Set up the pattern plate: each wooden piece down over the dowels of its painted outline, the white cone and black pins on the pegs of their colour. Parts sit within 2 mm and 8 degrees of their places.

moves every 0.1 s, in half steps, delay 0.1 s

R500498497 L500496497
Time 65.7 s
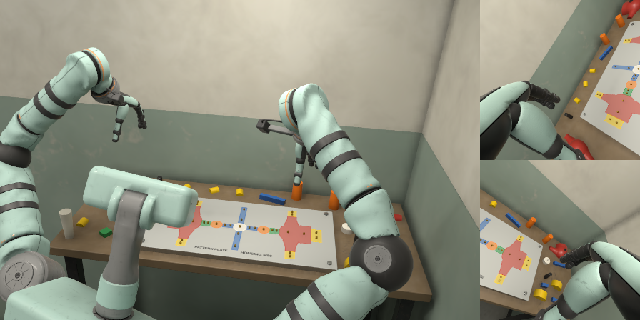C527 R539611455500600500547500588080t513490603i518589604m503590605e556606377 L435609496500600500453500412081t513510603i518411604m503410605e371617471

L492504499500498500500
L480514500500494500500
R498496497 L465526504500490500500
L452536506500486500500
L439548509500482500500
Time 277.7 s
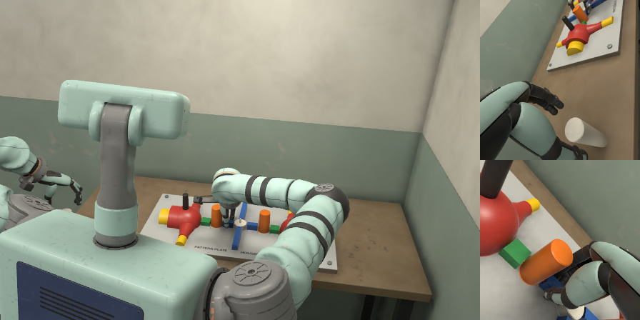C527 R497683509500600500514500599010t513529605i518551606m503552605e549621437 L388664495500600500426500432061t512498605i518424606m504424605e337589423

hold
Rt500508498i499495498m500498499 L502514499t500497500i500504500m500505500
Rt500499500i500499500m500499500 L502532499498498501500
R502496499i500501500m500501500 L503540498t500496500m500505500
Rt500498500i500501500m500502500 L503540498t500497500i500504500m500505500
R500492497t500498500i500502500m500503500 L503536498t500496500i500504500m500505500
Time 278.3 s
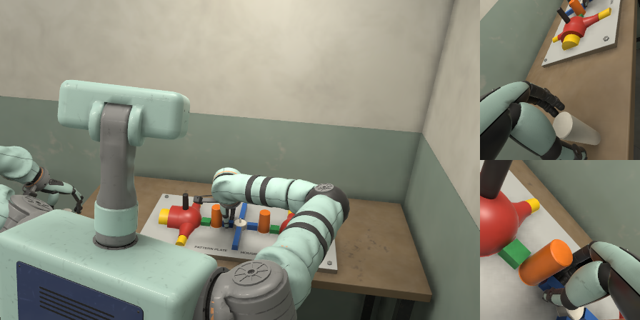C527 R497683509500600500514500599014t513527605i518553606m503553605e549621437 L389673495500600499427499432052t513494605i518429606m504430606e337590428

R500484497t500498500i500503500m500503500 L500530497i500504500m500505500
R502474496t500492500i500508500m500508500 L500524497t500496500i500504500m500506500
R502466496t500491500e502478499 L500516497t500496500i500505500m500506500
R500468497m500504500e500480500 L500508497t500496500i500505500m500506500
R500474497e499484498 L500502497t500496500i500506500m500506500
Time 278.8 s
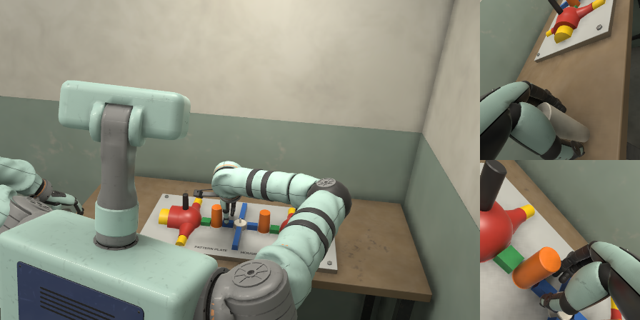C527 R497677509500600500514500599030t513518605i518561606m503561605e549617437 L389680495500600499427499432039t513489605i518436606m504439606e337592432

R500484497 Lt500496500i500506500m500506500
Rt500500499 L500498497t500495500i500506500m500506500
R500498497 L500498497t500495500i500506500m500506500
Lt500494500i500506500m500506500
Lt500494500i500506500m500506500
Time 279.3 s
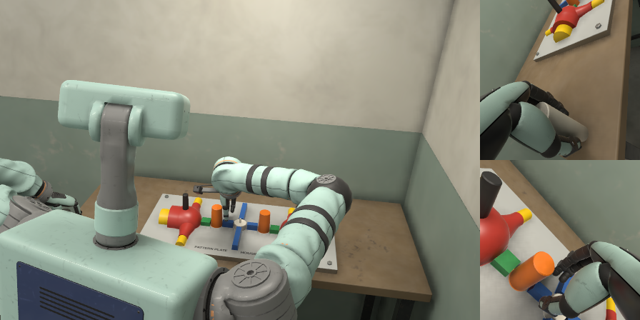C527 R497675509500600500514500599031t513517604i518561606m503561605e549615437 L389681495500600499427499432023t513482605i518445606m504448606e337592433

Lt500499500i500506500m500501500
Lt500497499i500502499m500503498
Lt500492498i500504498m500504498
Lt501489498i500504498
hold
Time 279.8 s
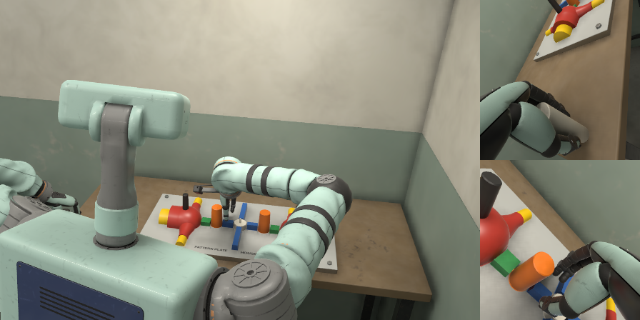C527 R497675509500600500514500599031t513517604i518561606m503561605e549615437 L389681495500600499427499432020t513481605i518448605m504449606e337592433

R502496496
R510492487 L500490497t500491498
R519488478 L503482498
R529484468 L516476498501502502500
R537480457 L533474500
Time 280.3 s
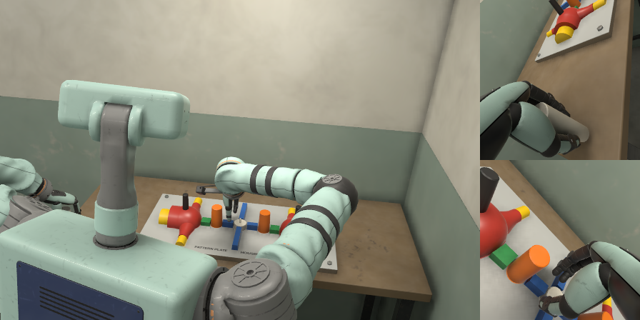C527 R501673505500600501514499599031t513517604i518561606m503561605e554614433 L390678495499600500426499432020t513481605i518447605m504449606e338591432

R547478447 L555476503500504500500
R554474442 L575478506500506500500
R557472439 L592476508502508499500
R554474439 L599474508502508499500
R547478447 L602474508500508500500
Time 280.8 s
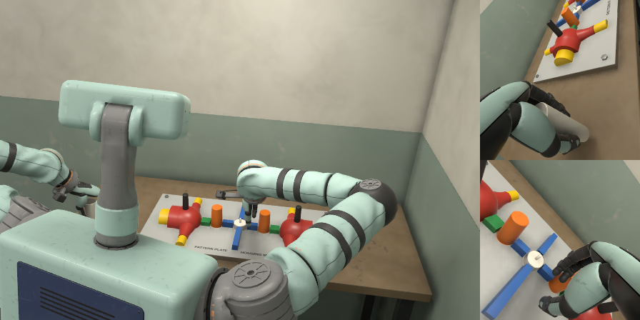C527 R515667490500600501514499599031t513517604i518561606m503561605e569608419 L411672497499600500423499437020t513481605i518447605m504449606e339597444

R537480457 L602474508500508500500
R527484469 L600474509502508499500
R517490480 L600474509502508499500
R509494488 L602474508500508500500e562552588
L603474507500510500500
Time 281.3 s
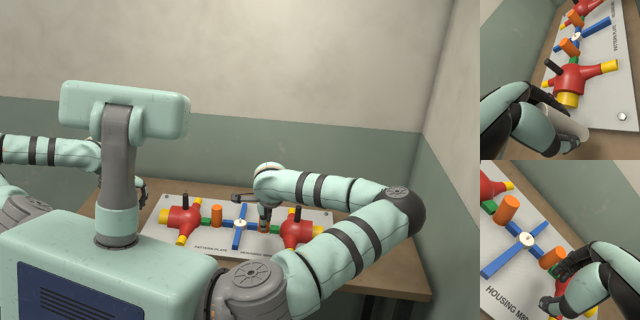C527 R521664483500600501514499599031t513517604i518561606m503561605e574606411 L439666501498600499418498443020t513481604i518447605m504449606e350614468

L603472507502510499500
L600474507502508499500
L600474507502508499500
L599474508502508499500
L599474508500508500500
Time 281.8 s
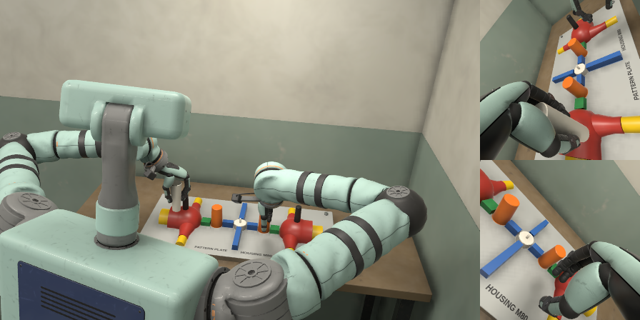C527 R521664483500600500514500599031t513517604i518561606m503561605e574606411 L468659504498600499413498450020t513481604i518447605m504449606e375620486

L599476508500508500500
L602478508500508497500
L600482509500508497500
L597496509502508499500
L592514508502508499500
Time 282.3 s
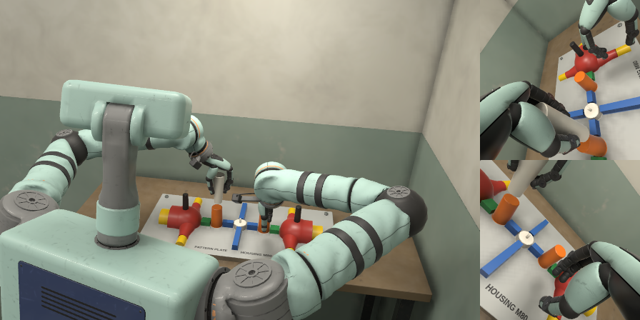C527 R522664483500600500514500599031t513517604i518561606m503561605e574606411 L496655506497600499410497458020t513481604i518447605m504449606e403621492

L568534506503508498500
L536546505
L512542503500502497500
L500528500
L496514498
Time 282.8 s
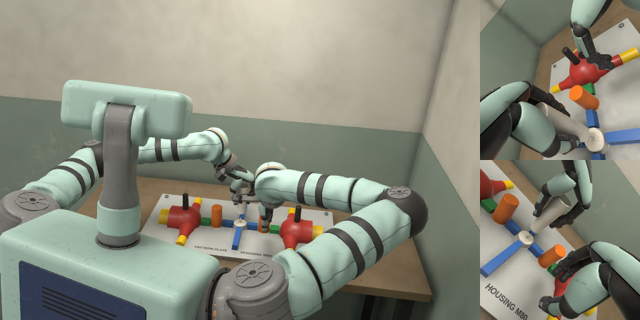C527 R522664483500600500514500599031t513517604i518561606m503561605e574606411 L507665508498600499408497461020t513481604i518447605m504449606e413628491

hold
L497498500
hold
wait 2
R496498498
R494498499 L497496500
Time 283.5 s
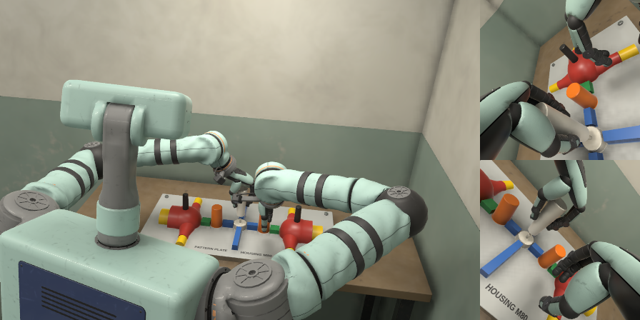C527 R521664483500600500514500599031t513517604i518561606m503561605e574606411 L507666508498600499408498461020t513481604i518447605m504449606e413628491

hold
Lt501491499i499505499m500505498
hold
hold
L498504497503500500500
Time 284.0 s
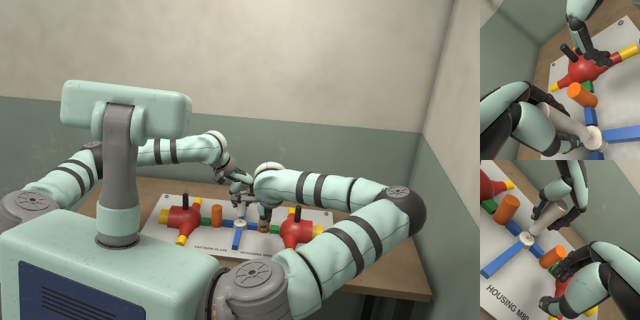C527 R521664483500600500514500599031t513517604i518561606m503561605e574606411 L507665508498600499408498461020t513481605i517447606m503449606e413628491

L498510497504500499500
L499510498
L497510500502500499500
L499512498
L499514498
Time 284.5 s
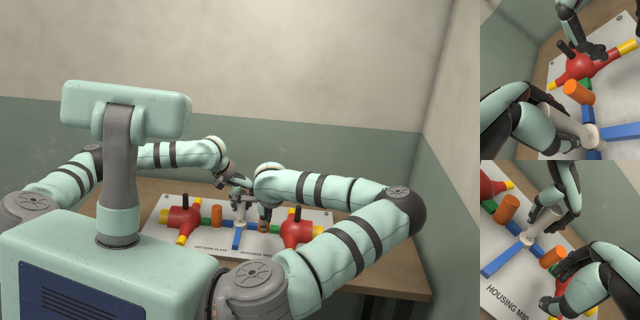C527 R521664483500600500514500599031t513517604i518561606m503561605e574606411 L507669508499600502408499461020t513481605i517447606m503449606e412630491

L498516497
L498514497
L499506498
hold
hold
